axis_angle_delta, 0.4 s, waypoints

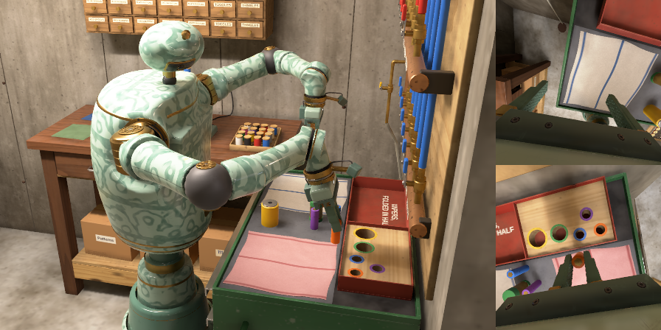R 536 -198 120, 34 1 -94, 0 -100 -1, 21. L 423 261 140, 0 0 -100, 0 -100 0, 110. Base. Camera 587 -1311 771, -21 89 -41, 97 23 -1

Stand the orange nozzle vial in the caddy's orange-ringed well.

right position: 5.1 -6.1 -1.5; rotation: -0.47 -0.86 -0.20 0.4; gripper: 1.8
left position: 0.0 0.0 0.0
base: 0.0 0.0 0.0
